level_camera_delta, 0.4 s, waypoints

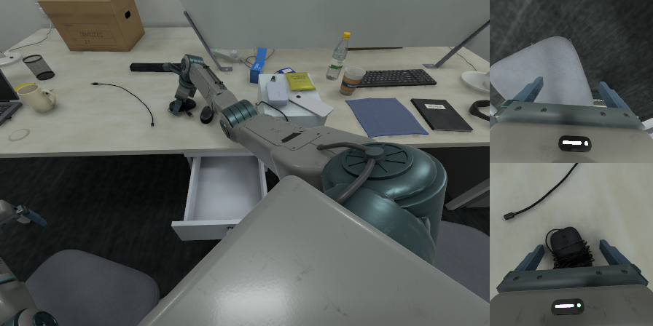R -295 550 783, -49 87 10, 9 -7 99, 110. L -653 594 204, 0 100 0, 68 0 73, 110. Camera 1324, 0 78 63, 100 0 0

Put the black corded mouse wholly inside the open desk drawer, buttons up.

R500501500500500501455 L500500500500500500500
